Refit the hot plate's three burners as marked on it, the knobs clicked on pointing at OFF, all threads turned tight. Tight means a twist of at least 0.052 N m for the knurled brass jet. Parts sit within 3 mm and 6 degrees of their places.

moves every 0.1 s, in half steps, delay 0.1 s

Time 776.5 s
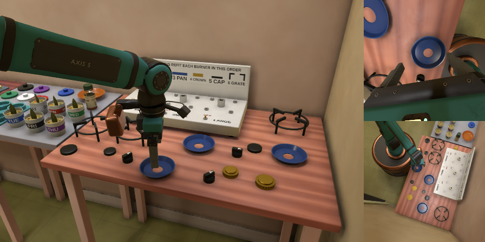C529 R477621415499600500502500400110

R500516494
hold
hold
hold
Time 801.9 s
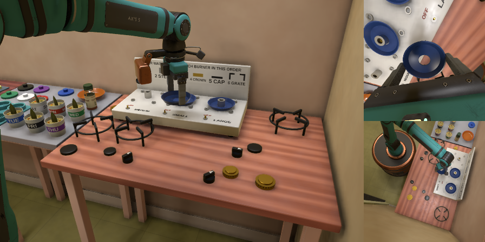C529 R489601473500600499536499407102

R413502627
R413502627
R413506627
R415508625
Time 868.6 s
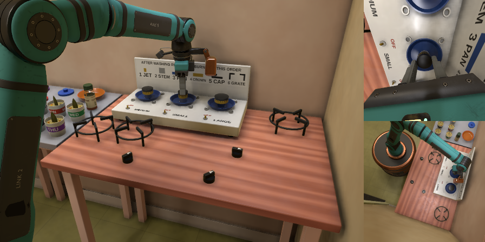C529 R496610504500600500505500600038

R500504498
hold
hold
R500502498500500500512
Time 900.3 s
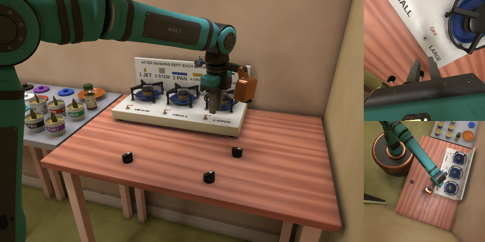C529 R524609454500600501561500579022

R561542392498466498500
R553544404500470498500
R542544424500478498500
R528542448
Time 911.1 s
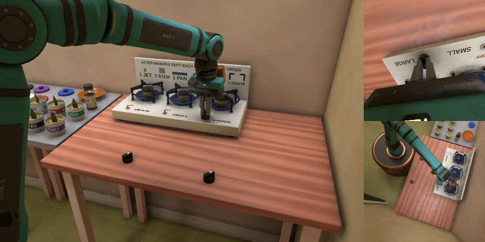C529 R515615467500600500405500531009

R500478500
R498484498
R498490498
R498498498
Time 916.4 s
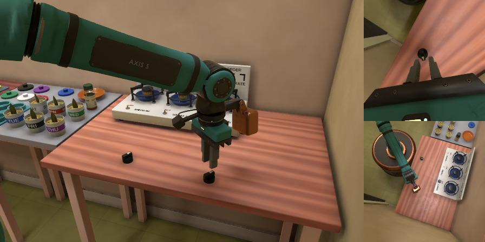C529 R514621402500600500450500586023

R498510496
hold
hold
hold
R498504500500498500500
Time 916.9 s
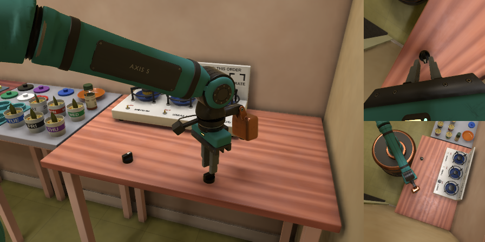C529 R514623401500600500450500586023

R498512500500496500500
R498522500
R498530498500496500500
R498530498
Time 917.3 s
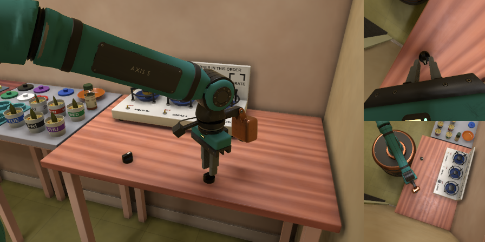C529 R514625401500600500448500586023

R498524498
R498512500
R498504500
hold
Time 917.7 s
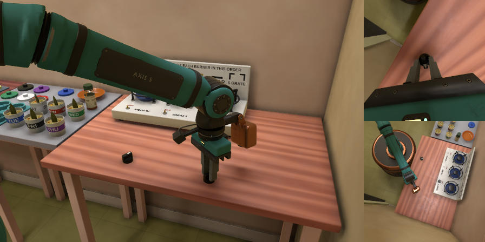C529 R514629401500600500448500585023

hold
hold
R498498500500500498477
hold
hold
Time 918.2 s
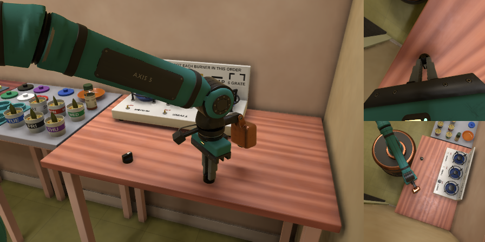C529 R514629401500600500448500585010

hold
R498492500
R498482500
R494466510500496500500
R484452528500492500500
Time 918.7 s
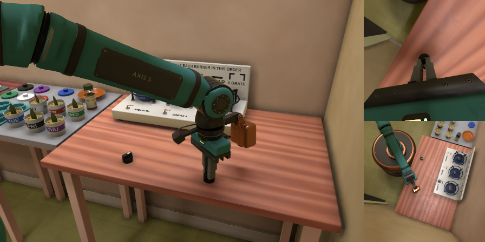C529 R514629401500600500448500585009

R474444554500484500500
R462444580500474500500
R455446598500466500500
R449450608500462502500
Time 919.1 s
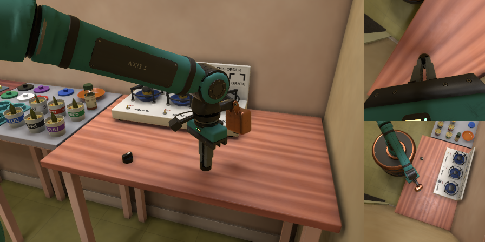C529 R511621408501600500442501581009

R447454612502460502500
R447458614502460502500
R447460616502460500500
R445460618502460500500
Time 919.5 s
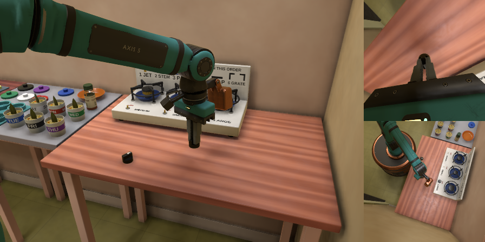C529 R503614425500600500426500567009

R445460618502460500500
R445460618502460502500
R447460616500460502500
R447462616500460500500
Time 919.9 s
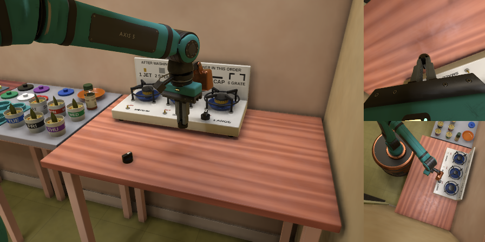C529 R495608443500600500413501550009

R447464616500462500500
R447466616502462500500
R449472610502464502500
R453480602502468502500
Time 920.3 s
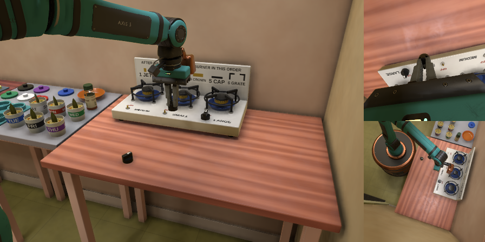C529 R487603462501600499405501530009

R461494584502476500500
R472508560500486500500
R482518534
R492518516
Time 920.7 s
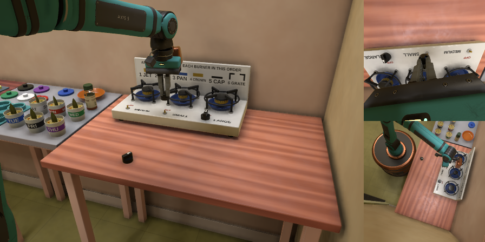C529 R480601476500600500401500515009

R496514504
R500508500
R500504498
R500502498
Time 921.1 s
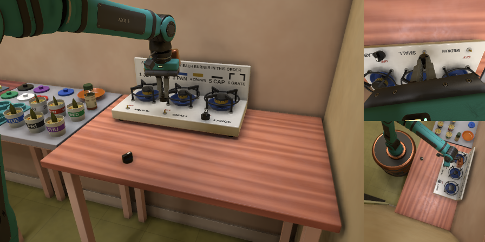C529 R479604479500600500401500515009

hold
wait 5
R500498496
hold
hold
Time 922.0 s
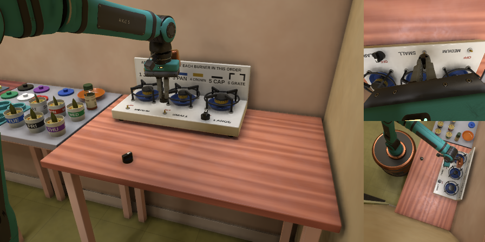C529 R479604478500600500401500515009

R500506498
R500516500
R500530500
R500536498
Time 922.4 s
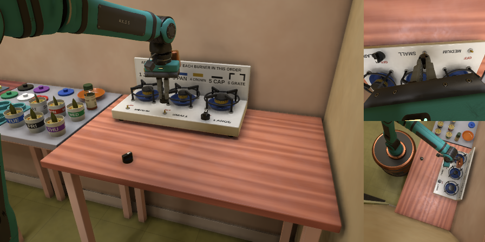C529 R479605478500600500401500515009

R500536498
R500530498
R498522498502504500500
R498514498502508500500
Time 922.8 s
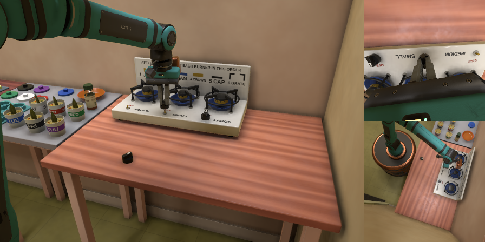C529 R479611478500600500401500515009

R498508498502512500500
R500508498500514500500
R500510498500516500500
R500512498500516500500
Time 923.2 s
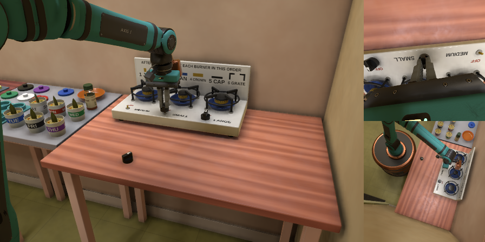C529 R479614478500600500402500520009

R500512498500516500500
R500508498500516500500
R500504498
hold
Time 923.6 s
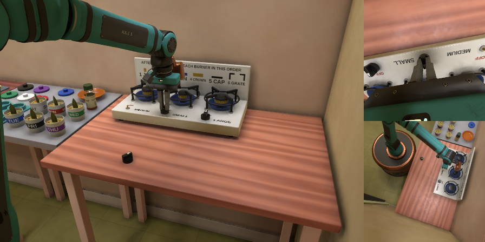C529 R479616478500600500404500528009

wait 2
R500508498
R500516498
R500524498
R500532498
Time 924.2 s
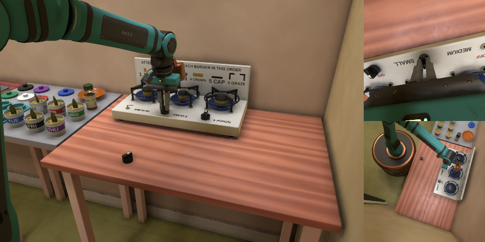C529 R479616478500600500405500531009

R500536498
hold
R500524498
R500512498
R500502498
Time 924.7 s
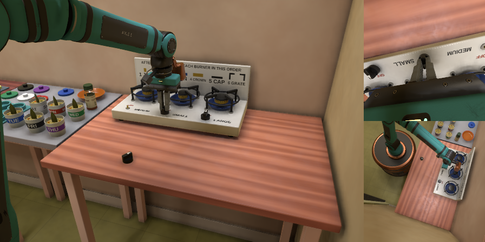C529 R479616478500600500405500531009

R500494498
hold
hold
hold
R500494498500500500514
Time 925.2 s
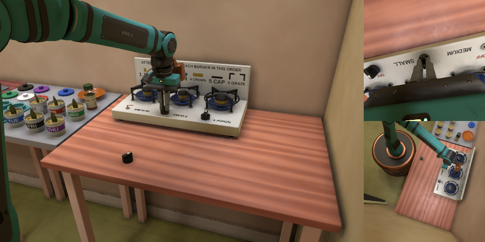C529 R479616478500600500405500531009

hold
hold
hold
R498496498
R498486498
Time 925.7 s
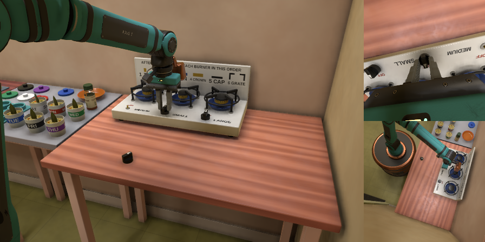C529 R479616478500600500405500531023

R498474494
R490468478500504500500
R480468454500510500500
R464476424500520500500
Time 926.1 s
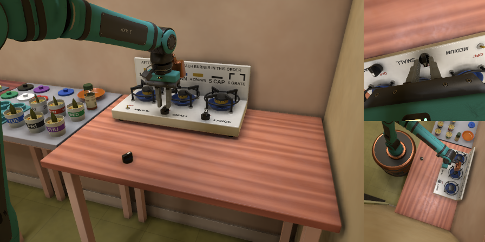C529 R479613477500600500405500532023

R451488400500526500500
R443498382500532500500
R439508374500534500500
R437512370500536500500
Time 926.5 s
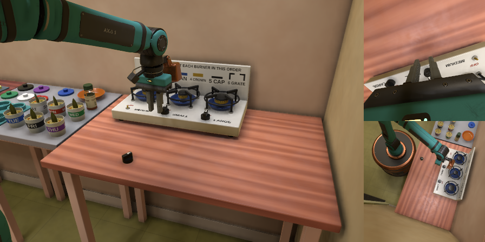C529 R472611462500600500411500545023

R435516370500536500500
R435520370500538500500
R437524374500536500500
R443528384500534500500
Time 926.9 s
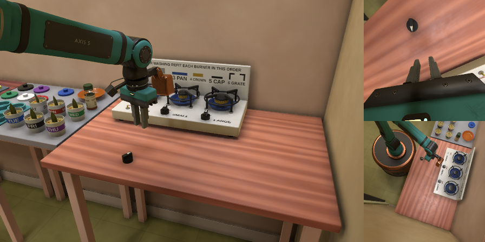C529 R462614442500600500421500562023

R451532400498528500500
R464536426498520500500
R478538452
R488530474
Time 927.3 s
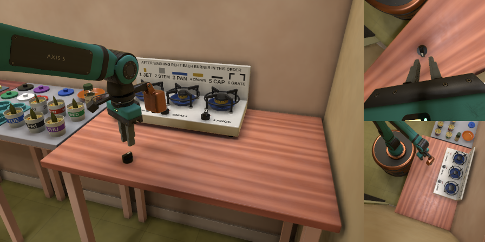C529 R454619427500600500431500573023

R494522488
hold
R498506498
hold
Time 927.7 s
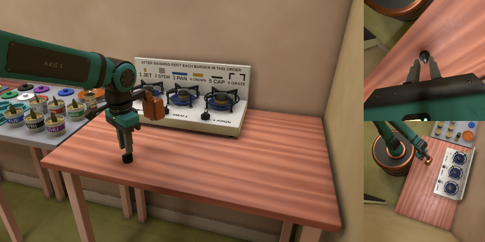C529 R453623425500600500432500573023

hold
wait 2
R500502500
R500510500500498500500
R500522498500496500500
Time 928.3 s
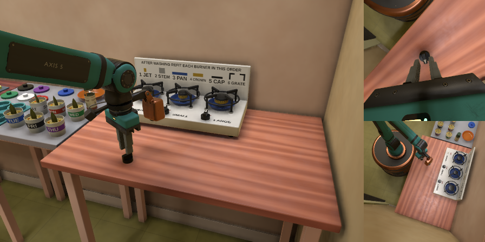C529 R453623425500600500432500573023

R498530498
R498530498
R498522498
hold
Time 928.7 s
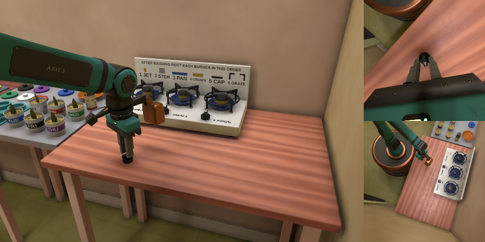C529 R453627425500600500431500572023

R500506498
hold
hold
R498498500
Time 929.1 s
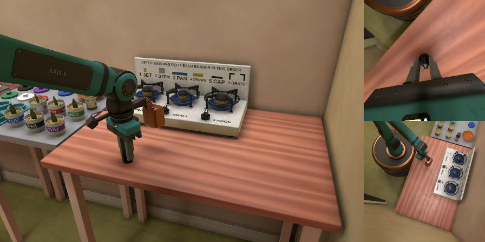C529 R453629425500600500431500572023

hold
hold
hold
R500498498500498500477
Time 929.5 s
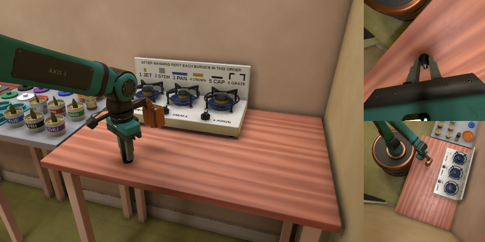C529 R453629425500600500431500572023

hold
hold
hold
R498496498
R498486500
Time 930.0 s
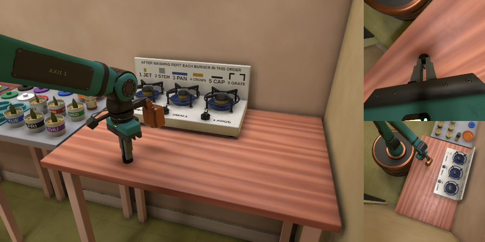C529 R453629425500600500430500572009

R498474502
R496456520502494498500
R492446544502488500500
R488438576500478500500
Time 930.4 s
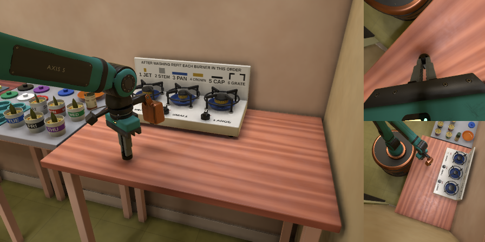C529 R453625426500600500429500571009

R485436600500470500500
R483438616500464500500
R479442622500462500500
R479446626502462500500
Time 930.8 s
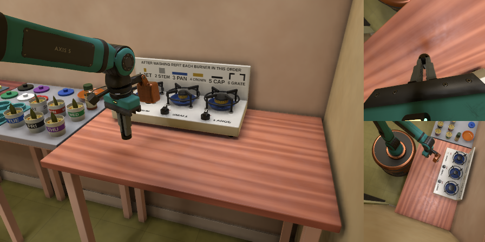C529 R451616441501600500419501559009

R479448626502462502500
R479450628502460502500
R479450628500460502500
R479452628500460500500
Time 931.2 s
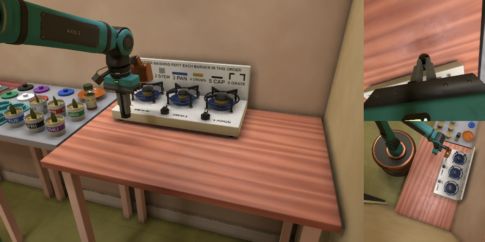C529 R448608461500600500408500540009

R479456626500462500500
R481466616502466500500
R483478602502472500500
R486494576502482500500
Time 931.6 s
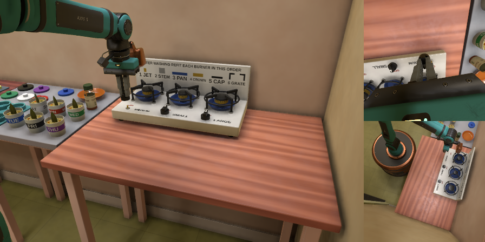C529 R445602481500600499402500521009

R492510552502490500500
R496516526
R498516510
hold
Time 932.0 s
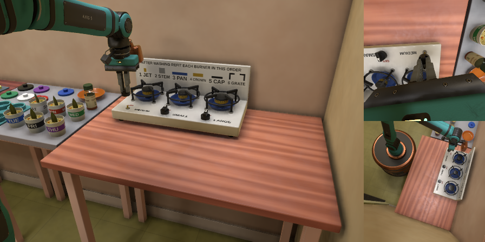C529 R443603490500600500401500514009

R500506498
R500502498
hold
hold
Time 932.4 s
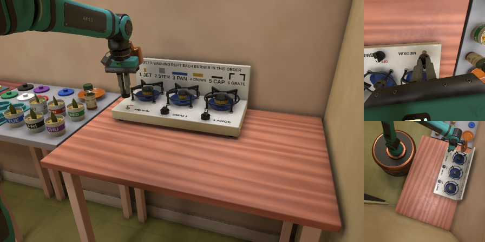C529 R443604490500600500401500514009

R500498498
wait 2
R500506498
R500518498
R500530498
R500538498
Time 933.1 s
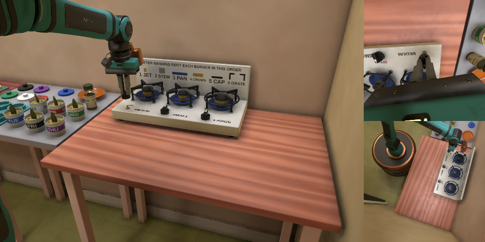C529 R443606490500600500401500514009

R500536498
R500530498
R500520498500504500500
R500514498500510500500
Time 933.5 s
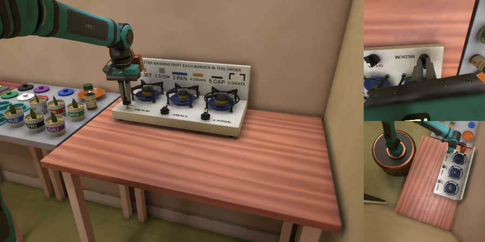C529 R443612490500600500401500514009

R500510496500514500500
R500508498500516500500
R500508498500516500500
R500510498500516500500
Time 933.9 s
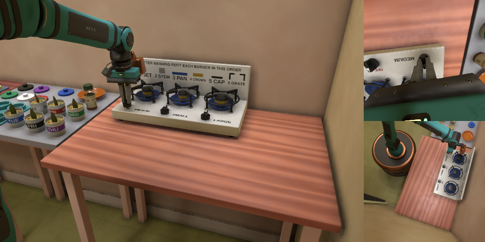C529 R443614490500600500402500521009

R500510498500516500500
R500508498500514500500
R500504498
hold
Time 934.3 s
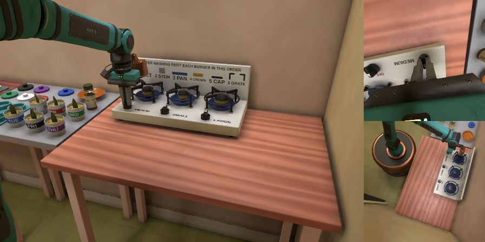C529 R443616490500600500404500530009

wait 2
R500508498
R500516498
R500524498
R500532498
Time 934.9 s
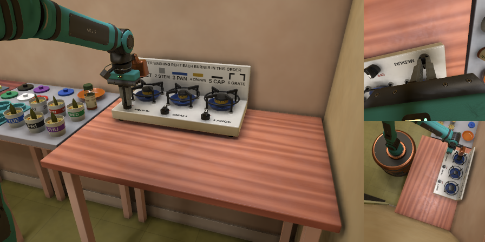C529 R443616490500600500405500531009

R500536498
hold
R500526498
R500512498
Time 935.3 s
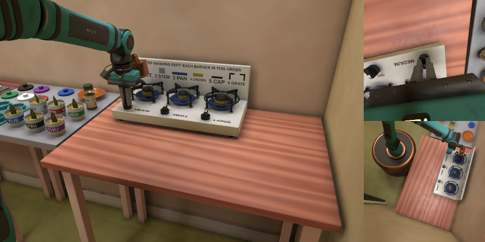C529 R443616490500600500405500531009

R500502498
R500494498
hold
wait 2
R500492498502502500527
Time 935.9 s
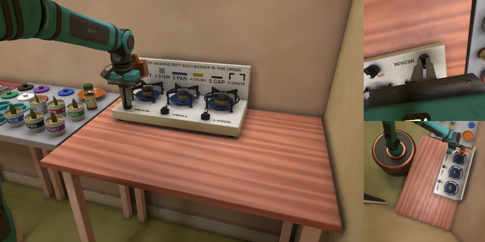C529 R443616490500600499405500531009

hold
hold
R500498498500500500500
R500496498
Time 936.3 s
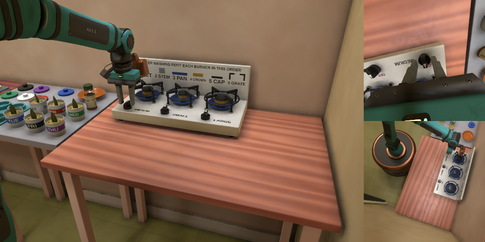C529 R443615490500600500405500532036

R500486498
R500472496
R498444494
R496420486
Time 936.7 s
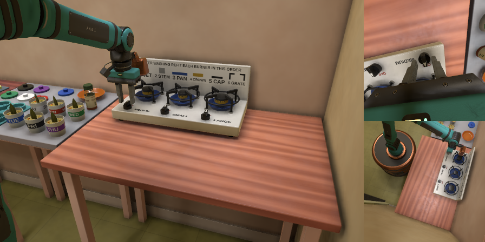C529 R443613490500600500405500531036

R490396468
R484384446
R480392430
R476406424
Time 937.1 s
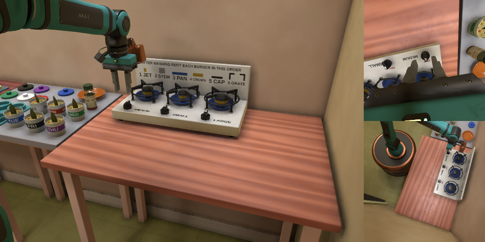C529 R442598485500600500405500531036

R480430434
R484450446
R490466464
R494478476
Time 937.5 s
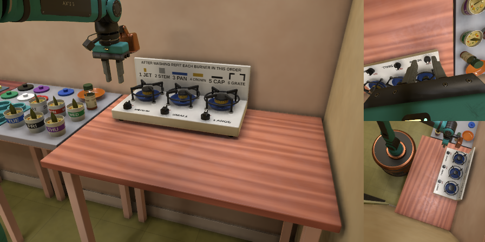C529 R439587475500600500405500531036

R496488488
hold
hold
hold
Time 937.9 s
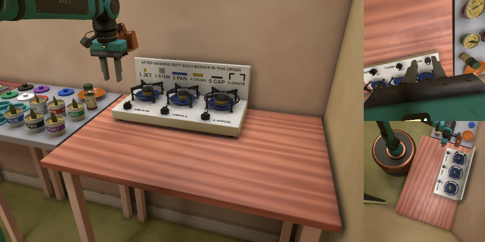C529 R438585474500600500405500531036

hold
hold
hold
hold
